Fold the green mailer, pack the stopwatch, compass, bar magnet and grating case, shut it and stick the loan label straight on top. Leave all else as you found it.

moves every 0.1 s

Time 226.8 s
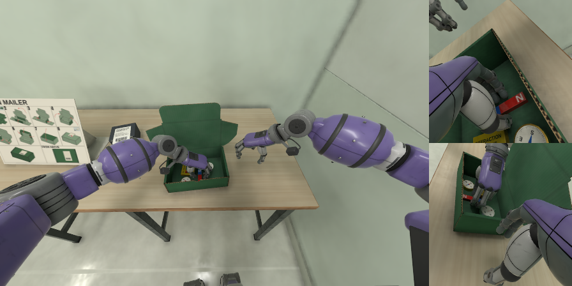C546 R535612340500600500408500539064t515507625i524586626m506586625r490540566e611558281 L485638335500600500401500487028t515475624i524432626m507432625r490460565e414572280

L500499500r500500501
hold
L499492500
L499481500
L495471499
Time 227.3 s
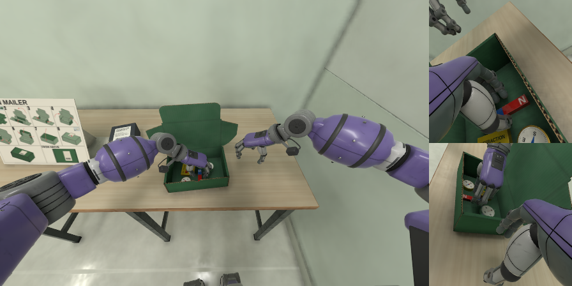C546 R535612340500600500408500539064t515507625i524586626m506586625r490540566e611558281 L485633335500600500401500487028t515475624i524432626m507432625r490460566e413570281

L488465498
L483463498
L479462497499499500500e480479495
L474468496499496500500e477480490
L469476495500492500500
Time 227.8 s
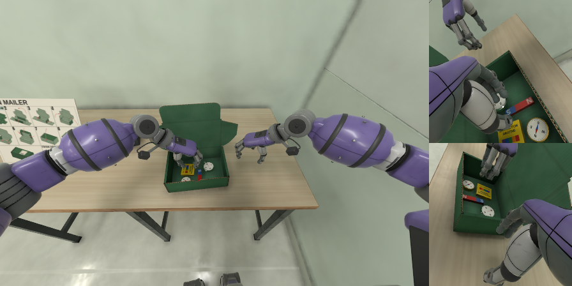C546 R535612340500600500408500539064t515507625i524586626m506586625r490540566e611558281 L475614334500600500401500484028t515475624i524432626m507432625r490460566e402560277

L463484494500489500500
L458488494499486500500
L457492493499484500500
L456493493500483500500
L467494494500488500500
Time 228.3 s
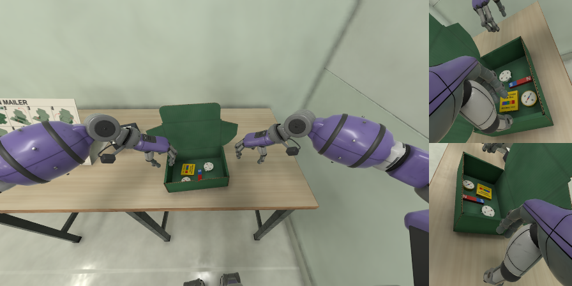C546 R535612340500600500408500539064t515507625i524586626m506586625r490540566e611558281 L453608330500600500409500459028t515475624i524432626m507432625r490460566e388554262

L484497497
hold
hold
hold
L499500500 B498502499
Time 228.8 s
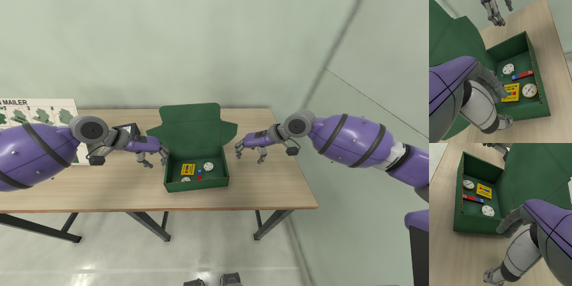C546 R535612340500600500408500539064t515507625i524586626m506586625r490540566e611558281 L448607329500600500411500455028t515475624i524432626m507432625r490460566e386553259

B492508497
B486513495
B486513494
B492508497
hold
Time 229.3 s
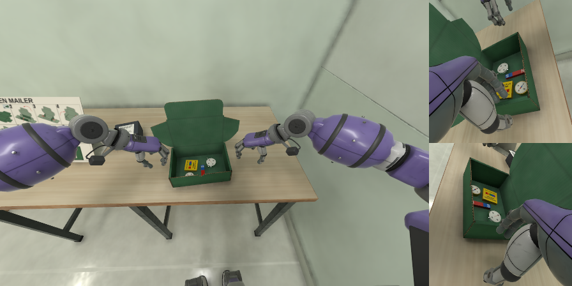C546 R536611340500600500408500539064t515507625i524586626m506586625r490540566e612558283 L449607329500600501411500455028t515475624i524432626m507432625r490460566e387553260

hold
hold
hold
L499499498500499500500
hold
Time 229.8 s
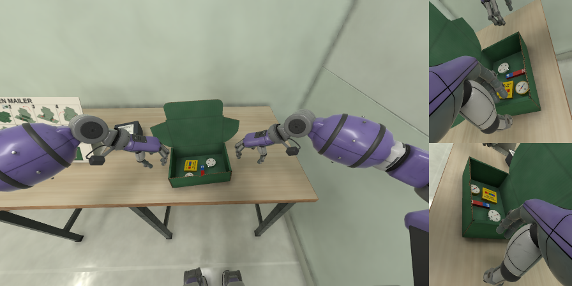C546 R535612340500600500408500539064t515507625i524586626m506586625r490540566e611558282 L448607329500600500411500454028t515475624i524432626m507432625r490460566e386553259

hold
hold
hold
R497484508493506508500t500501500i500499500m500498500 L496486507494493491500t500503500i500497499m500497500
R495469516485512516500t500507500i500494500m500492500 L492472516488486481500t500504500i500496499m500496500
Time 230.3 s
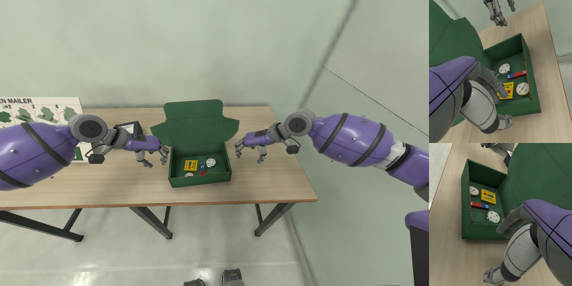C546 R535609341495600496409497542064t515507625i524586626m506586625r490540566e611558282 L448604330505600496413503450029t515475624i524431625m507431625r490460566e386553259

R495464519482513519500t500511500i500490500m500488500 L491467519486483478500i500496500
R495465519482513519500t500511500i500489500m500489500 L491468518485483478500
R495465518483514519500t500509500i500495500m500495500 L491469517485484478500
R495465518483514519500t500503500i500495500m500497500 L491469517485483477500
R494466518483514519500t500499500i500498500m500499500 L491470516486483478500
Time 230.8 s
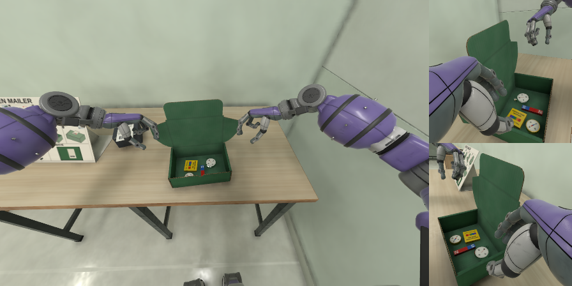C546 R530589350457585470427486567039t515520625i524575626m506574625r490540566e607558286 L445586339550584479439517423036t515479624i524427625m507428625r490460566e387553261

R494467518482514519500t500504499i500495499m500496499r500500499 L491470516486483478500
R493469518482514519500t500502500i500499500m500499500r499500500 L494473518486483478500
R492473519483514519500 L497479521486483478500e502502503
R488480523483514519500i500501500r500500501 L501486524485483478500
R485488527482514519500m500501500e486509510 L504491528485483478500
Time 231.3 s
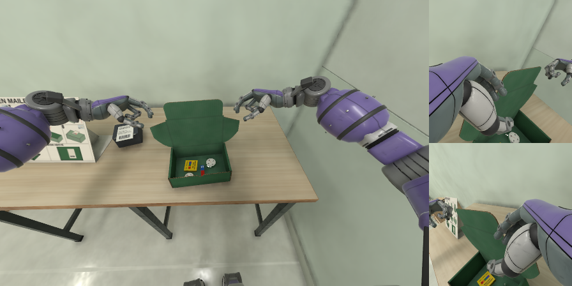C546 R524572361422551463452490587035t515522625i524572626m506572625r490540566e602560290 L443571350585550483473512404036t515479624i524427625m507428625r490460566e388554262

R482495530482514519500e482512511 L507497531486483478500
R481499530484513518500e480514510 L509501530487484480500
R487501518491508511500 L506501518492490488500
R495501506 L503501506
R500500500500501500500 L501500500500499499500
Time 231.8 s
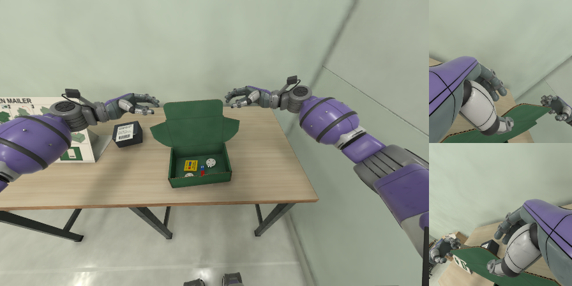C546 R517569372408522469468502595036t515522625i524572625m506572625r490540566e595565294 L447570362597522496496498400036t515479624i524427625m507428625r490460566e392559266

hold
R499501499t500504500i500497500m500497500 L502500500t500498500i500503500m500502500
R489502498501500500500t500506500i500495500m500495500 L511501502501500501500t500495500i500505500m500504500
R479503497i500495500 L521503504502500501500m500504500
R474504497502501500500t500505500i500495500m500495500 L526504504t500496500i500505500m500504500
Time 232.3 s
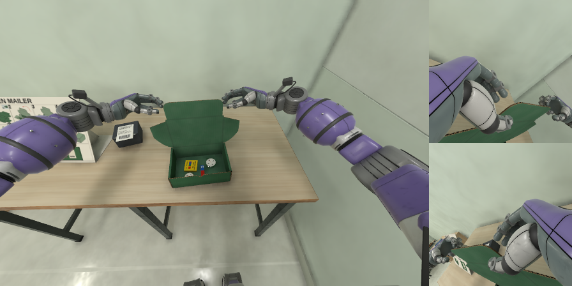C546 R512570371407523470469501595026t515526625i524568625m506568625r490540566e594566295 L452570363597522497497500400029t515475624i524432625m507431625r490460566e394560267

R474504497t500505500i500495500m500495500 L526504504502501500500t500497500i500505500m500504500
R484503498501500500500t500505500i500495500m500495500 L516502503t500497500i500505500m500504500
Rt500505500i500495500m500495500 L506501501t500497500i500505500m500504500
R499500500t500505500i500495500m500495500 L501500500t500497500i500505500m500504500
R499500500t499505500i500495500m500495500 Lt500497500i500505500m500504500
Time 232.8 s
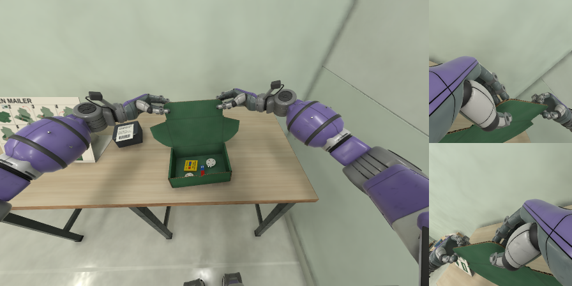C546 R505571370407523470469499595012t516534625i524560626m506561625r490540566e591568296 L459571364597523496496501400018t515471624i524439625m507437625r490460566e396562269

Rt499505500i500495500m500495500 L501500500t500496500i499505500m500505500
R499500500t500505500i500494500m500495500 Li499505500m500505500
R499501500t500506500i500494500m500495500 L501501500t500496500i500506500m500505500
R499501500501500501500t500504500i500497500m500495500 L501501500501500500500t500496500i500506500m500505500
R499501499508500501500t501508497i499496498m500498498r500500499 L501501500508499501500t500496500m500505500
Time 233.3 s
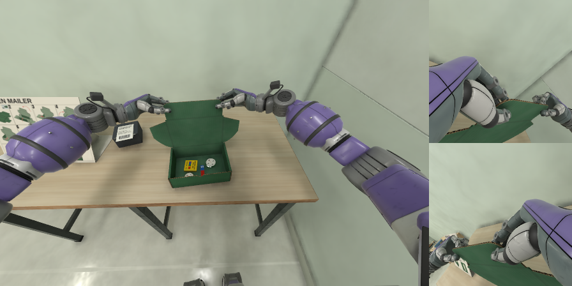C546 R504571371407523471469498595001t515538626i524554626m506553626r490540566e591568296 L459572364597523496496502400005t516465624i524447626m507445625r490460566e396562269

R499501498515500502500t502520492i497491496m500494496r500500497 L501501499515500502500t499496500i500501499m500505500
R499501498518500502500t503530485i496486493m499490493 L501501498518500502500t500495498i499505498m500502499
R500501498519500503500t503531484i496484493m499489494r500500497 L501501498519500502500t501484494i497511496m499506496r500499498
R500502498519500503500i496482492r500500497 L500501498518500502500t502474488i495517493m499510493r500500497
R500502498519500502500t502530485 L500502497518500503500t502472487i495518492m499510494r500500497
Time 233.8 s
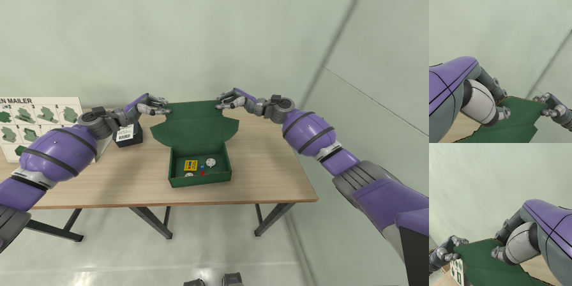C546 R504572370406526478470470591000t516541624i522556626m506552624r490540563e587577292 L460572364596526504496530405000t516463624i524447626m506451623r490459565e400571267

R500503498518500502500i499480491r500500497e490513494 L500503497518500503500i496521491r500500497
R501503497519500503500t501528486 L501503496519500502500r500500497
R501503496519500503500r500501497 L501503495519501502500r500500497
R500501494519500502500t496529485m500494496r500501497 L501503493519501503500t497473487i495520491m498506497r500499497
R500502491519499502500 L502503491518500503500
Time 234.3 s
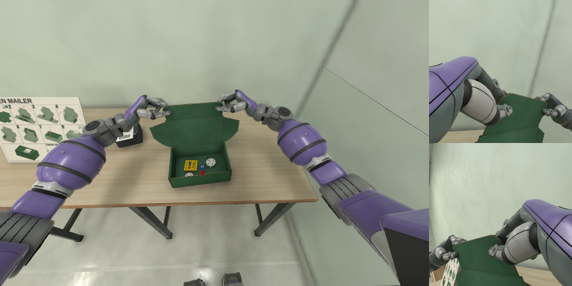C546 R505573368405528489473437573000t521542624i523556626m506548622r490541558e581585288 L460573362595528515493563423000t521462624i524446627m507454622r490459559e407580264

R500503489519499503500t494530485m500496499r500501498 L502504490518500502500m498504498r500499497e518519495
R501505489519500503500 L503506489519501502500t494472487i494519492m499502499r500499498e520520496
R500506489519500502500t492529485r500501499 L503508489519501503500e517515497
R500508489519499502500 L503510489519501503500t493473487i494521490r500499499e514512498
R500510489519499502500t491527486i497481492m499495497r500501500 L502511491519501503500t492477488i498524488m500505497e514509499
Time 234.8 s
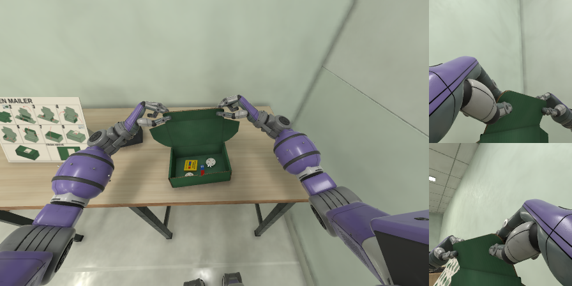C546 R506575363403526499477414546000t521543624i523557627m506549624r490543556e575591284 L461574356594525524490586449000t521458623i520445627m506453622r490458556e415589262

R499512491519499502500t490527486i497480492 L502513493518500503500e513508502
R499512493518499502500i496479491 L502512493518501503500t489477489i495520492
R499512494519499502500 L502513493519501503500t489475487i495518492m499505497
R499511495519499502500t490529485i495482492 L502512494519501503500
R499512495519499502500 L502513495518501503500t489475487i495519491m499507496
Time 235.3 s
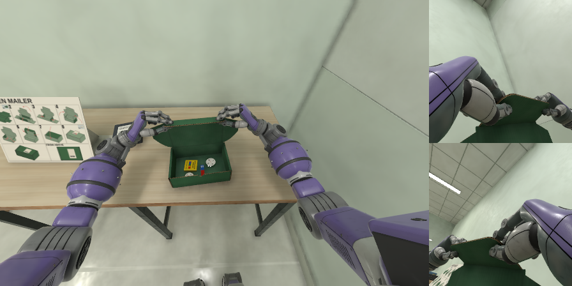C546 R506580358402520507481403514000t520541625i527555626m506551624r490543556e568594283 L461580352592520533486597482000t519460623i519447626m507449624r490457556e421592263

R499513496518499502500t490530484i494484493 L501514497517501503500t492476488i499522490m499510495
R499515497514499501500i493486494 L501516499514501502500
R499516500510499501500 L501518500510501502500t492475488i496518492
R499517504505499500500 L501520503i496516493
R499517506m499488494 L501520506i496513494m496512494
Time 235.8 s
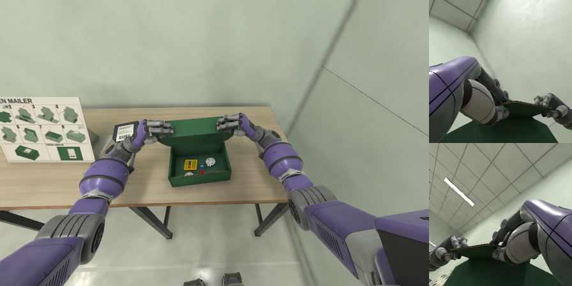C546 R506588358402515511484402491000t511541624i526551625m506556626r490543556e562592288 L461587352592514537483598505000t512461623i526451625m509447624r490457556e426590270

R499511505t499529485i495490495m499484492 L500515505t499475488i495509496m496514493
Rt505527487i496492496m498480490 Lt504476489m497518490
Lt511477490m501518490
R501500500500500499500t510525488i497490495m495482491 Lt512478491m501521489
Li496509496m497522487
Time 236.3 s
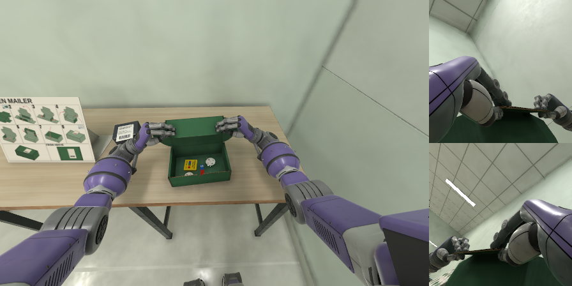C546 R505591358402514510485402491000t505544622i523549624m508558627r490543556e561591290 L461590352592514536483598505000t505458622i524452625m509444626r490457556e427589272

Rt509521491i498492497m497484492 Lt509483493i497508496m496518490
R502499503497502498500t507510498i500499500m506492497 L500502499497500501500t504493498i499503499m500507497
R503496502494502498500t503501500i501502501m506498499e510504492 L500499499494500501500t501500500i501500500m501500500
R502493499493501498500t501500500i500503500m502501499e511505490 L499496499493499500500t501501500i501499500m502499500
R502493498494501498500t500500499i500503500m501502500e509505491 L499495498493499500500t501502500i501499500m501498500
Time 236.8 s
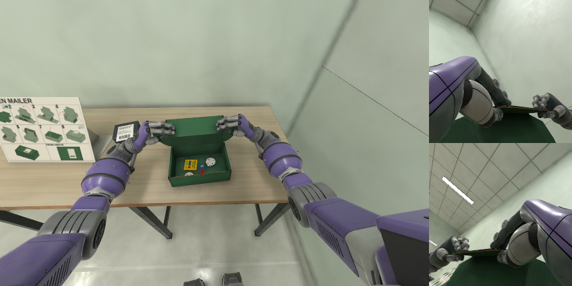C546 R506589358402516509483401497000t505540623i523551624m509558627r490543556e563592288 L461589352592516535483599500000t505460622i524450626m509443626r490457556e426590270

R502494498494501499500t500500499i500503500m502503500 L499495498493500500500t501502500i500499499m501498499
R503493499494500499500t501496500i501505500m501505500r500499501 L499494498493500500500t501505500i501493500m500495499r500500501
R508494500492500499500t506488501i501512501m499508499r500498505 L493495498492500499500t505512502i498489498m499491499r500501505e489501490
R514495501491500499500t508483502i500516501m498511499r500499505 L485495497491500498500t507517502i499479498m499488500r500503506
R517496502491500499500t507485501i500514501m498509499r500499505 L482495497490500498500t507514502i499479497m498490500r500502507
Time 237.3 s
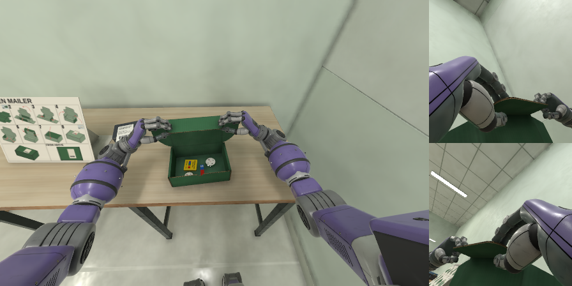C546 R509586357402520507481402510020t510530624i524564625m509567626r490542560e568593284 L458586350592519533485598486022t510471623i524435624m509433625r490459560e421591264

R518496503490500499500i500509500m498506500r500499505 L482495498490500499500t504507501i498483498m498495500r500501505
R519496502490500499500t502497500i499505500m498502500r500499504 L481496498490500499500t502502501i499498501
R519495502489501499500t501499500r500499503 L482495498489499499500t501500500i500505502m499500500r500500502e493500492
R517495504485506495500i499500500 L483495500484495501500t501500500i501507502e489503482
R515496506479511491500i500498500r500500501 L484496502478489503500e478501471
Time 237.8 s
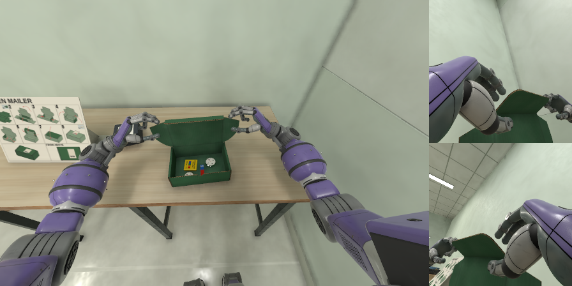C546 R519584359403524505478407528037t514521624i523574625m506572625r490540565e578593280 L449584349592524530487593467037t514478624i523425625m507428625r490460565e415591258

R514497506476514489500 L483496502474486504500
R514495506476514489500e544481483 L484495502473486505500i500501500
R514496508475514488500 L485496504473485505500
R513497509475514488500 L486497505474485505500
R511498509476514488500 L487498506474486505500
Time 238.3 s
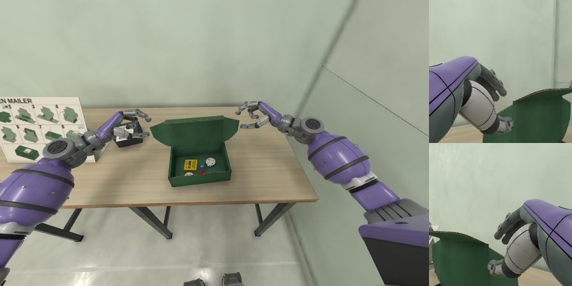C546 R527582364414551511474439575036t514521624i523572625m506572625r490540566e601580273 L439582352579550534495561421036t515478624i524428625m507428625r490460566e396580244

R509499509477514488500 L488499507474487505500
R509502510477514489500 L489501507475487505500
R509504510478514490500 L490503507477487504500
R508505511478513490500 L491505509477487504500
R506507513477514489500 L492508511475487505500
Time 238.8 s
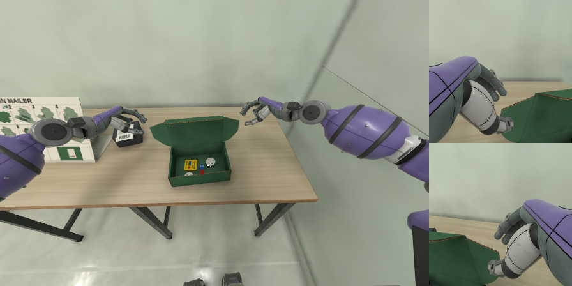C546 R531584368427569506485476596036t514521624i523572625m506572625r490540566e612554281 L434584355569568525511524404036t515478624i524428625m507428625r490460566e383556248

R504507512481512490500 L493507511478488504500
R503503507490507495500 L496503506488493503500
hold
L500499499
R499500500
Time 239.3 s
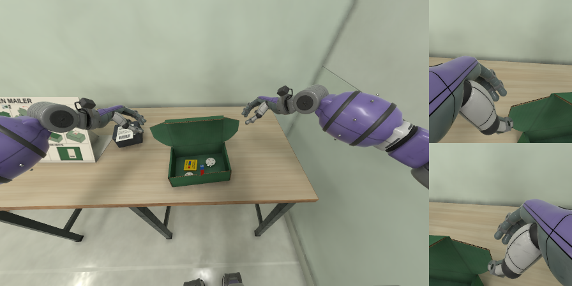C546 R533586371435576499497499600036t514521624i523572625m506572625r490540566e609553286 L431586357562577516523501403036t515478624i524428625m507428625r490460566e384554254

R495503503500497499500t501504500i500495500m500495500 L503503504500502500500t500495500i500504500m500505500
R487509507499492499500 L510509510500507500500
R479513508499490500500t500504500i500495500m500495500 L518513512500509500500t500495500i500504500m500505500
R474515504t500503500i500495500m500494500 L523515509500506500500t500496500i500504500m500505500
R478511499t500503500i500495500m500495500 L520512504t500496500i500504500m500505500
